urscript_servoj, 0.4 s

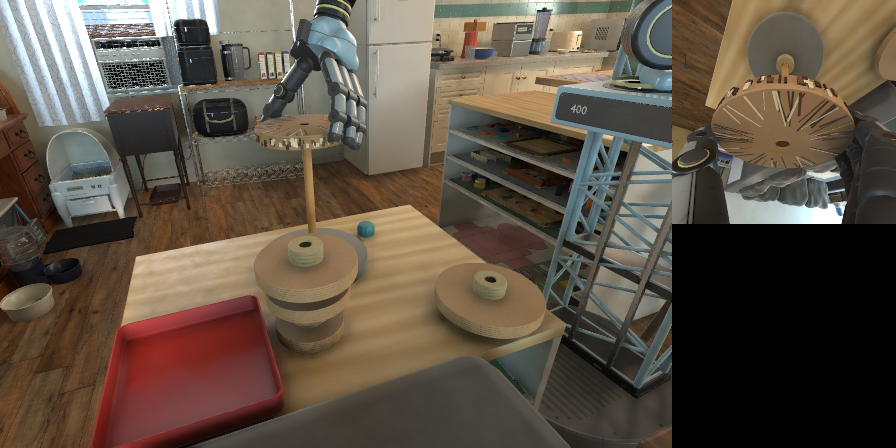R joints 49 33 39 109 -3 26 -134, 748 -143 280, 38 21 -90, -47 88 0, 152, tips 0 -98 173, 30 85 178, 0 93 177, -30 86 178. Torso joints 547. Base. Camera 962 481 431, -34 -82 -46, -91 40 -3
servoj([0.8634, 0.5698, 0.6845, 1.9054, -0.0526, 0.4536, -2.3396])
rq_move(0)
set_thumb([0.000, -0.098, 0.173])
set_index([0.030, 0.085, 0.178])
set_middle([0.000, 0.093, 0.177])
set_ring([-0.030, 0.086, 0.178])
set_torso([0.547])
set_base([0.000, 0.000, 0.0000])

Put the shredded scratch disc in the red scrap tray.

servoj([0.7685, 0.5909, 0.6804, 1.7550, -0.0939, 0.6028, -2.3090])
set_thumb([0.000, -0.086, 0.179])
set_index([0.030, 0.078, 0.180])
set_middle([0.000, 0.087, 0.179])
set_ring([-0.030, 0.077, 0.180])
set_base([0.000, 0.000, 0.0004])
